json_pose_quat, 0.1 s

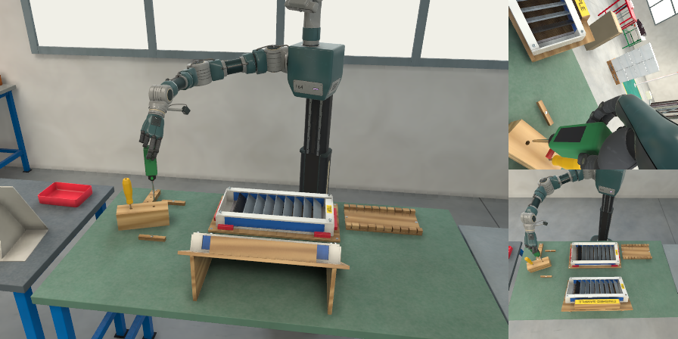R 735 -327 289, 23 -26 -94, 76 65 0, 36, tips 15 21 124, 24 72 125, 6 72 125, -10 42 57, -20 38 54. Base. Camera 1824 705 926, -79 -44 -43, -49 87 0
{"arm": {"position": [0.735, -0.327, 0.289], "rotation": [0.161, 0.412, 0.894, -0.074], "gripper": 0.036, "thumb": [0.015, 0.021, 0.124], "index": [0.024, 0.072, 0.125], "middle": [0.006, 0.072, 0.125], "ring": [-0.010, 0.042, 0.057], "little": [-0.020, 0.038, 0.054]}, "base": [0.000, 0.000, 0.000]}

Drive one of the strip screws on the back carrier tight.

{"arm": {"position": [0.715, -0.278, 0.298], "rotation": [0.160, 0.411, 0.894, -0.075], "gripper": 0.021, "thumb": [0.019, 0.062, 0.108], "index": [0.021, 0.050, 0.119], "middle": [0.005, 0.052, 0.117], "little": [-0.019, 0.038, 0.054]}}
